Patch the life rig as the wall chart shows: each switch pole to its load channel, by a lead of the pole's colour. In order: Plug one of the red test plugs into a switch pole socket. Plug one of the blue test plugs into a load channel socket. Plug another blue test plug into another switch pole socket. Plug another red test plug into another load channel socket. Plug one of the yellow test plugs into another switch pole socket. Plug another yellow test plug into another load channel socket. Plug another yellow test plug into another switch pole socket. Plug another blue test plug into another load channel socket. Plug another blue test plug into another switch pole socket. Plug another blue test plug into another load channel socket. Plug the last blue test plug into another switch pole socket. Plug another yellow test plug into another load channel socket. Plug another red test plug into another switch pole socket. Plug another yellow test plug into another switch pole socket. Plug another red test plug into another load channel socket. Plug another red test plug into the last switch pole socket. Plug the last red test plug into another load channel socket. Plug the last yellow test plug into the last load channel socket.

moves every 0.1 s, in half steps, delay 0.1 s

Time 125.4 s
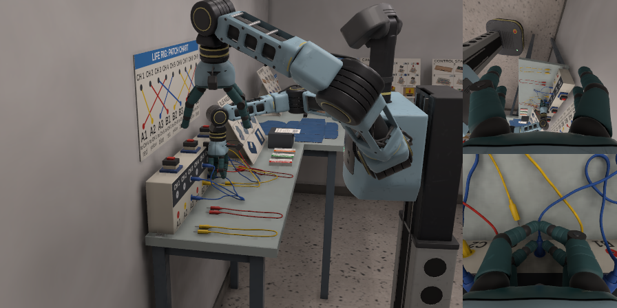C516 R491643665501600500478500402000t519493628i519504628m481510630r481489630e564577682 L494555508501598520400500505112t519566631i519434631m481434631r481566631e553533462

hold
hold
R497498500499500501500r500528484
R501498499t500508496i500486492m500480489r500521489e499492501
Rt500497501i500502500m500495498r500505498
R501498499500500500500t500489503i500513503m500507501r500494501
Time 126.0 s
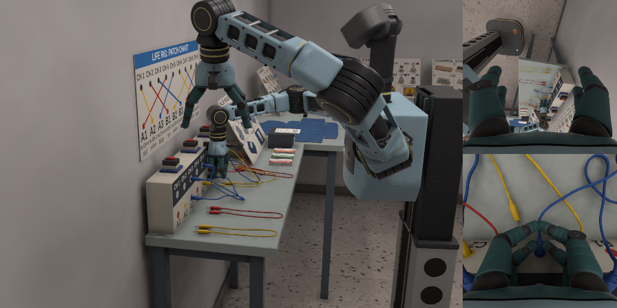C516 R491643665500600500478500402000t519493628i519504628m481510630r481489630e564577682 L494555508501598520400500505112t519566631i519434631m481434631r481566631e553533462

Rt500488503i500515503m500508501r500493501
Rt500492502m500509501r500493501
R503498500i500506501m500504500
R506494500m500501500r500499500
R508480500
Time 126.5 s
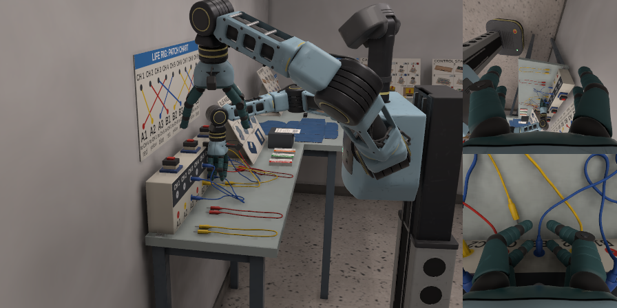C516 R490643665501600500478500402021t519481631i519518631m481519631r481481631e565576682 L493555508501598520400500505112t519566631i519434631m481434631r481566631e554533462

R513462499
R520436503500496500500
R530422513500492500500
R556436537499480499500
R579468560500470497500
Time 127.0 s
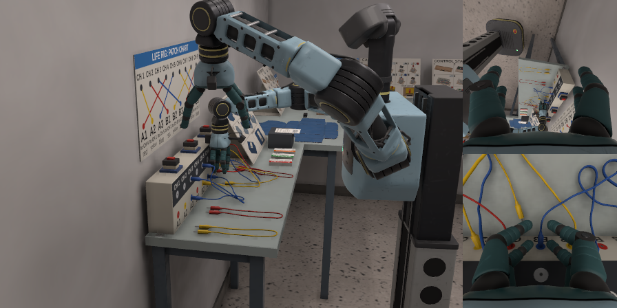C516 R494632666500600500481500402021t519481631i519519631m481519631r481481631e570573685 L493555508501598520400500505112t519566631i519434631m481434631r481566631e554533462

R577522559499470496500
R556564543500478497500
R530584521
R511580509
R504562501
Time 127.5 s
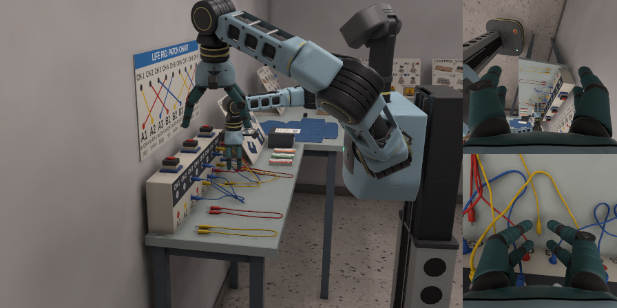C516 R505640675501600500496500400021t519481631i519519631m481519631r481482631e580576689 L494555508501598520400500505112t519566631i519434631m481434631r481566631e553533462

R504542499
R504522499
hold
hold
hold
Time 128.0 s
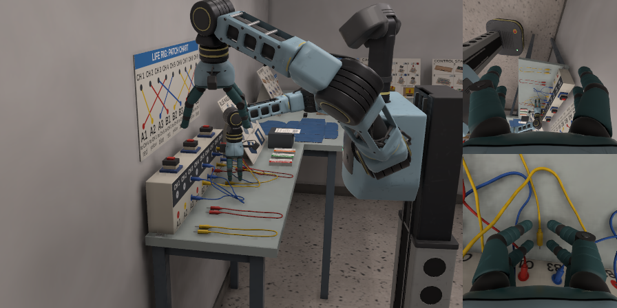C516 R506647675502600500497500400021t519481631i519519631m481519631r481482631e579578688 L493555508501598520400500505112t519566631i519434631m481434631r481566631e554533462

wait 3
Rr500500501
hold
R501500499
hold
hold
R501510499500502500500
R503520500e493496499
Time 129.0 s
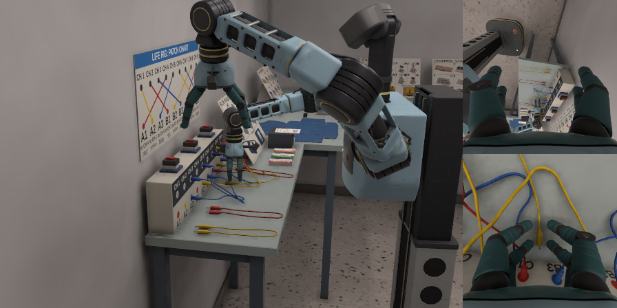C516 R506647675502600500497500400021t519481631i519519631m481519631r481481632e579578688 L493555508501598520400500505112t519566631i519434631m481434631r481566631e553533462

R503530500r500500499e492498497
R503532500e492500497
R501524499e494506497
Rr500499500
hold
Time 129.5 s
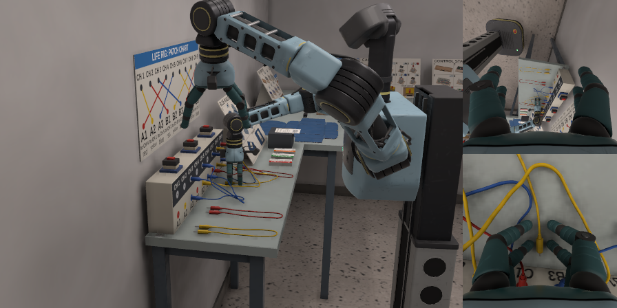C516 R506652675502600500496500400021t519481631i519519631m481519631r481482631e578578688 L493555508501598520400500505112t519566631i519434631m481434631r481566631e553533462

hold
R503504500499500499500
Rt500506499i500496500m500496500r500504500
hold
Rt500505500i500496500
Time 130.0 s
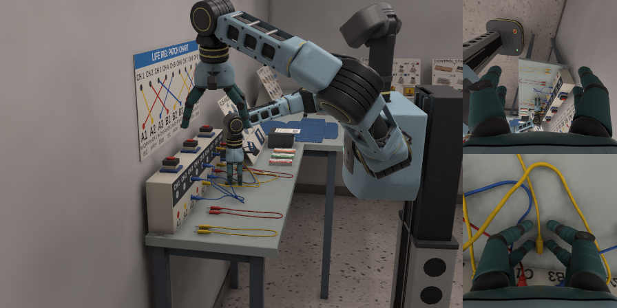C516 R506652675501600500496500400015t519485631i519516631m481516631r481483631e578578688 L493555508501598520400500505112t519566631i519434631m481434631r481566631e553533462

R501504499t500503500i500496500m500496500r500504500
Ri500496500m500496500
Rt499500500i500499500m500499500r500501500
Rt500507497i500489496m500490496r500511496
Rt500515493i500479489m500479490r500521490
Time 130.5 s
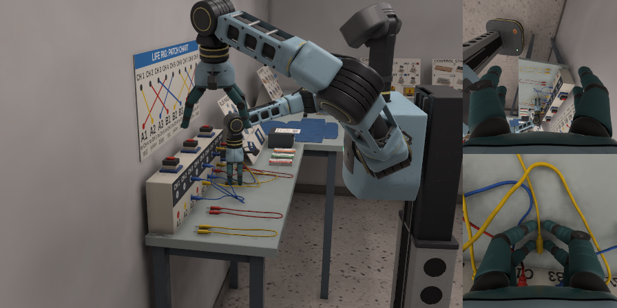C516 R506652675501600500495500400005t518489630i519511630m481513630r481487630e578578688 L493555508501598520400500505112t519566631i519434631m481434631r481566631e553533462

Rt500517492i500476487m500475487r500525487
Rt500511495i500484491m500480490r500520490
R501500499i500486492m500482491r500519491
R501492499t500515492i500478487m500474485r500526486
R501482499t500516492i500477486m500473485r500527485
R501464499
R500448497m500473484
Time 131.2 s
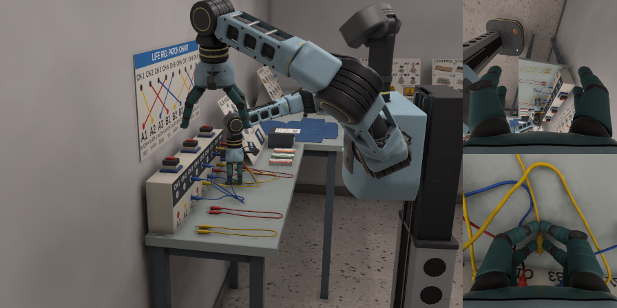C516 R506651675502600500495500400000t518493629i519506628m481511630r481489629e579578688 L493555508501598520400500505112t519566631i519434631m481434631r481566631e553533462

R494428486500506500500t500516491r500527484
R488414473500512500500
R478408455501518501500
R471412445501522501500
R467424446501522501500
